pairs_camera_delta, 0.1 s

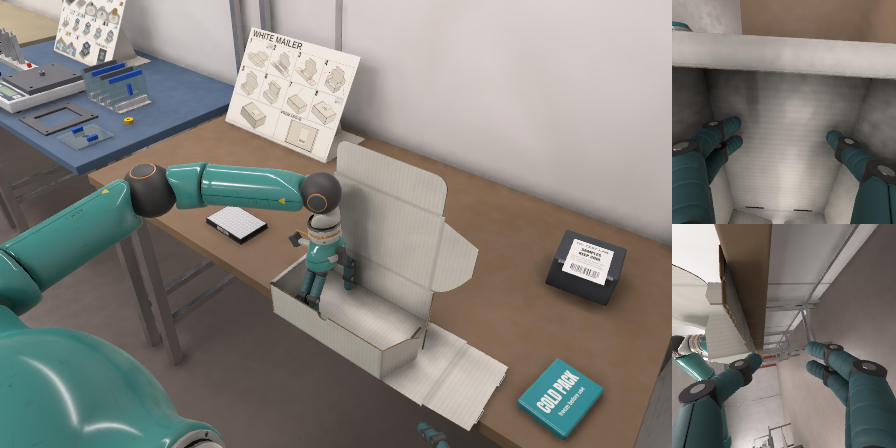R 141 354 801, -32 -36 88, 8 91 40, 48, tips 0 -33 145, 12 32 146, -12 32 146. L -9 145 977, 7 84 53, 61 -46 64, 93, tips 0 56 145, 12 -54 146, -12 -54 146. Base. Camera 1577, 1 -80 -60

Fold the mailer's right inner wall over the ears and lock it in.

R: position x=-1 y=+8 z=+8 rotation rx=-0.8 ry=+0.5 rz=+1.5 grip=+1 thumb thumb_x=+0 thumb_y=+0 thumb_z=+0 index index_x=+0 index_y=-1 index_z=+0 middle middle_x=+0 middle_y=+0 middle_z=+0 | L: position x=-1 y=+7 z=+5 rotation rx=-0.5 ry=+0.0 rz=+0.6 grip=-1 thumb thumb_x=+0 thumb_y=+0 thumb_z=+1 index index_x=+0 index_y=+0 index_z=+1 middle middle_x=+0 middle_y=-1 middle_z=+1
